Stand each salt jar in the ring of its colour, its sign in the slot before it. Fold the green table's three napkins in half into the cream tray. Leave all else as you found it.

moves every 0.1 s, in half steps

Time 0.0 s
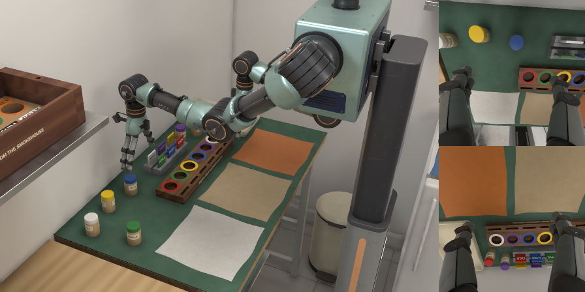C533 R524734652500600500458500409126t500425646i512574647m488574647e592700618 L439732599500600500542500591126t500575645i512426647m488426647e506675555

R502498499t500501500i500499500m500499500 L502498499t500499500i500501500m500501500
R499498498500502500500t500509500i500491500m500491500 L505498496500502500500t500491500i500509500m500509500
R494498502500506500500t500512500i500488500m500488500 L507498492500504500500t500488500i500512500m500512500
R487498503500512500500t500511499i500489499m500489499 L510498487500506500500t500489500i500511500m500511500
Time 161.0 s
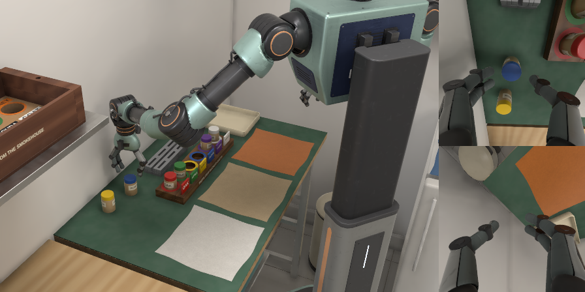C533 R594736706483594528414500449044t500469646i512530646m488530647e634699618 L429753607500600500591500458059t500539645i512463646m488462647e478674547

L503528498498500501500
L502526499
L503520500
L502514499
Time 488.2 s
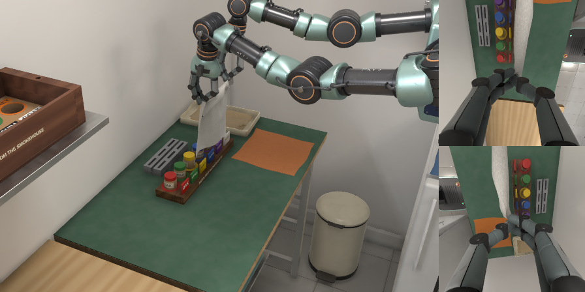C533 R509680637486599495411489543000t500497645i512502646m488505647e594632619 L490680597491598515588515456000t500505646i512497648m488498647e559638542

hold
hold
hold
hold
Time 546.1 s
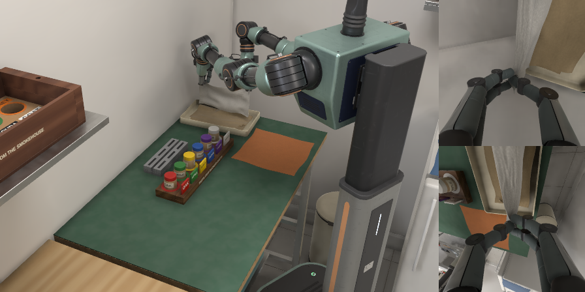C533 R532741738504594466535531588000t500496642i512506645m488504644e588688703 L488741754504586551467549419000t500504642i512496645m488493644e520686652

L504502495
hold
hold
hold
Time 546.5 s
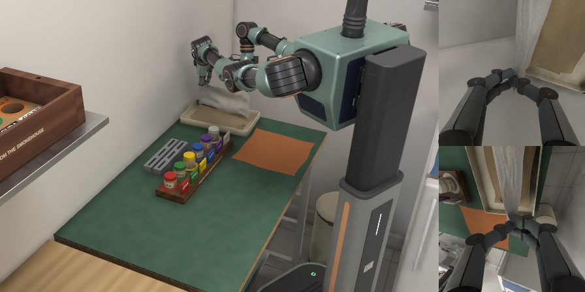C533 R532741738504594466535531588000t500496642i512506645m488504644e588689703 L488741754504586551467549419000t500504642i512496645m488493644e520687652

hold
hold
R502498496
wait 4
R504500499504500502500 L502498496
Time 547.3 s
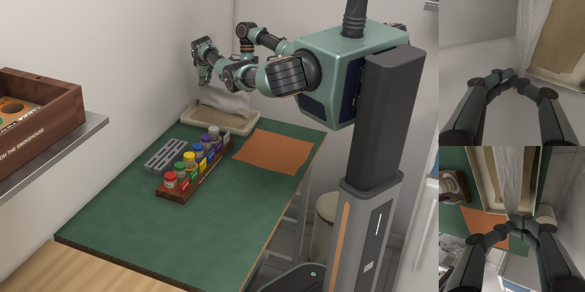C533 R532741738504594466535531588000t500496642i512506645m488504644e588689703 L488741754504586551467549419000t500504642i512496645m488493644e520687652

R506500501508500504500 L502500496502498499500
R506504505512498506500 L503502498504498499500
R506504508513496507500 L503504498504498499500
R506504508515496506500 L504504499503498498500
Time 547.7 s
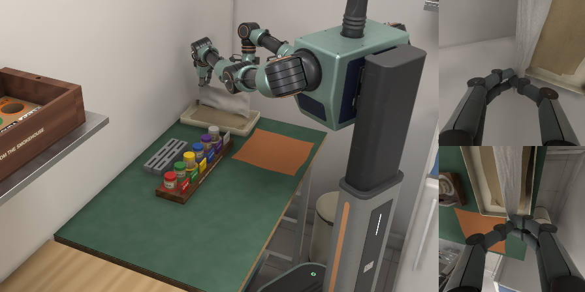C533 R533742740501596473533525591000t500496642i512506645m488504644e589694700 L488742755504585553468551420000t500505642i512496645m488493644e520688651

R506504508515496506500 L504504499503496498500
R506506508516496508500 L504504499503496498500
R509506508516496508500 L504504499505496496500
R509504508515496506500 L504504499
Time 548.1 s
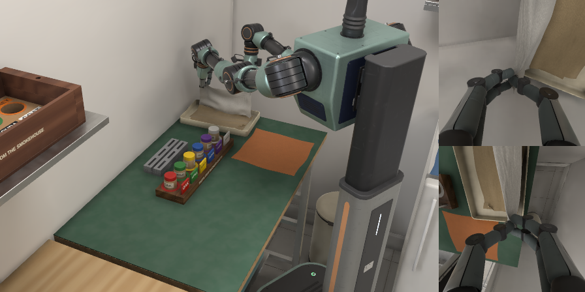C533 R534744742496599483530517594000t500496642i512506645m488504644e591701696 L489743756504584555472553420000t500505642i512496645m488494644e520688651

R507504510515496506500 L503504498504498499500
R505504506512496506500 L502502499504498499500
R504502505511498504500 L503502498503498498500
hold
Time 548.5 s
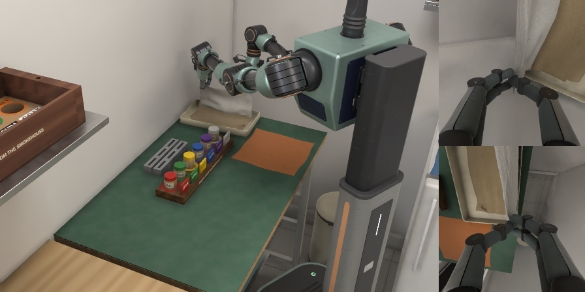C533 R535745745493599492527509596000t500495642i512506645m488504644e593705693 L489745756505582557474556421000t500505642i512496645m488494644e520689651

hold
hold
Lt500484491
hold
R500500497
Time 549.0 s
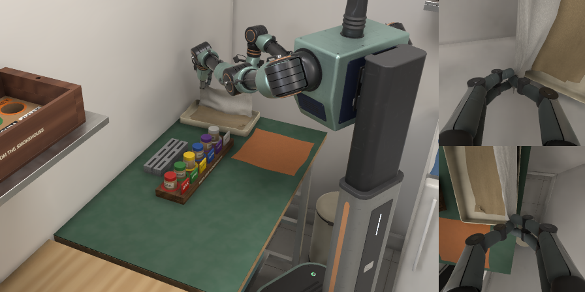C533 R535745745493600493527509596000t500495642i512506645m488504644e593705692 L489745756505582557474556421000t500504642i512495645m488494644e520689651

Lm500514494
hold
hold
R500502497 L504502495
R500506497498500501500 L504506495
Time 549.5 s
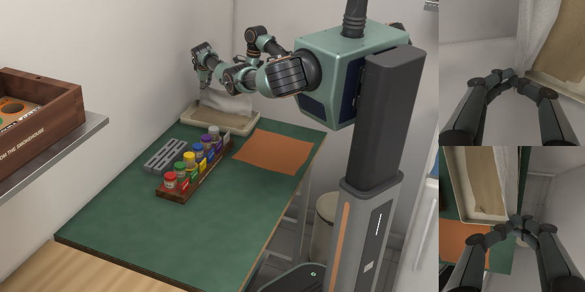C533 R534745745493600493527509596000t500495642i512506645m488504644e593705692 L489745756505582557474556421000t500505642i512496645m488494645e520689651

R502508496497500500500 L502510493
R502506496497500500500 L501508492
R498504491494500499500 L500504490
R497502487491502502500 L500502487498502501500
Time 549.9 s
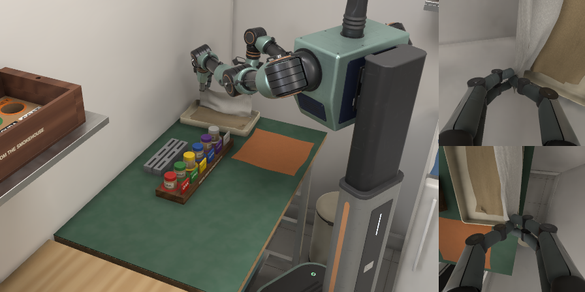C533 R534747744493599490527511596000t500495642i512506645m488504644e593705693 L489747756505582557474556421000t500505642i512496645m488494645e520690650

R496500485491502502500 L499500486
R497498482492504503500 L498500484496502501500
R495498481492504503500 L498498484496502501500
R496498478491504502500 L498496484497504502500
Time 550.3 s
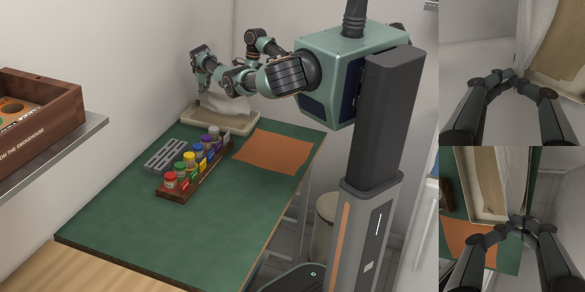C533 R533747740491598484529518594000t500496642i512506645m488504644e593705693 L488747753505584554472554420000t500505642i512496645m488494645e520691649

R494500479491502502500 L498500484498504501500
R494500482492502503500 L496500485i500513493
R495502484494502502500 L498502484500502500500
R497502482493502500500 L498502484501504502500
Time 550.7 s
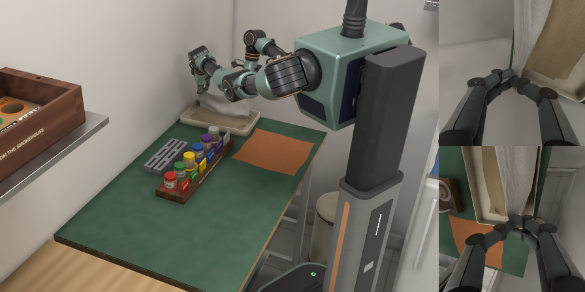C533 R531748737489597479530523592000t500496642i512506645m488504644e593705693 L487748751506584554470553421000t500505642i512496645m488494645e520694648

R497502482491502502500 L498502484
R497502482491504502500 L498504484501502502500
R498502484491504502500 L499504486503502500500
R498504484493502500500 L497504487504504502500
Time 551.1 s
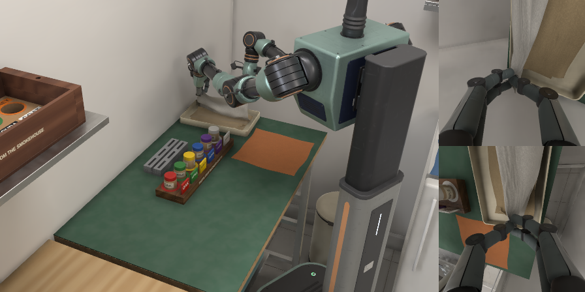C533 R530749734488596474532529590000t500496642i512506645m488504644e593705693 L486749749506583555468554422000t500505642i512496645m488494645e520698646

R497504487494502502500 L499504488
R497502490496502501500 L500500493
L501500494
R500498497
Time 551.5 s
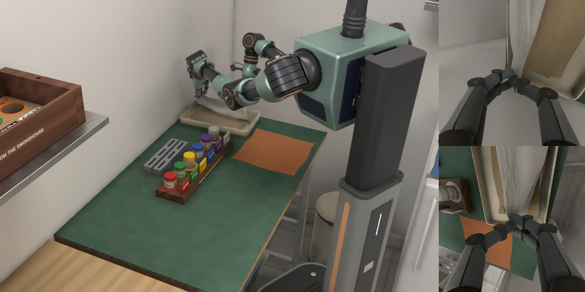C533 R530750732487595471533532589000t500496642i512506645m488504644e593705693 L485750747506583556467554423000t500505642i512496645m488494645e520700644

hold
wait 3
L502498499
hold
L502496499
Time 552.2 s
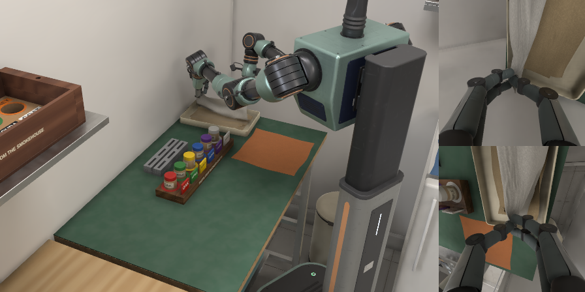C533 R529750732487595471533532589000t500496642i512506645m488504644e593705693 L485750747506583556467554423000t500505642i512496645m488494645e520699644

hold
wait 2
R501500494 L502500496
R501502492497500500500 L502502493498500501500
R499504488496500501500 L499504488495500504500
